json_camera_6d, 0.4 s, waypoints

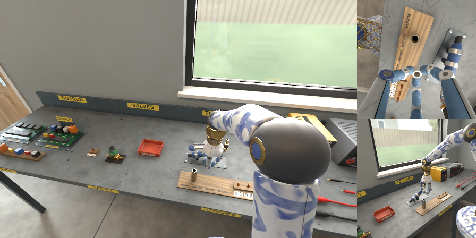R 142 205 702, 0 80 60, 39 -56 73, 15, tips 0 -15 146, 14 9 146, -13 7 146. Base. Camera 710, 0 -80 -60
{"arm": {"position": [0.142, 0.205, 0.702], "rotation": [-0.921, -0.238, 0.309, 0.390, -0.556, 0.734], "gripper": 0.015, "thumb": [0.000, -0.015, 0.146], "index": [0.014, 0.009, 0.146], "middle": [-0.013, 0.007, 0.146]}, "base": [0.000, 0.000, 0.000]}

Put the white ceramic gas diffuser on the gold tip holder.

{"arm": {"position": [0.202, 0.111, 0.702], "rotation": [-0.984, -0.109, 0.140, 0.177, -0.589, 0.788], "gripper": 0.000, "thumb": [0.000, -0.007, 0.142], "index": [0.004, 0.003, 0.141], "middle": [-0.002, 0.001, 0.140]}, "base": [0.000, 0.000, 0.000]}
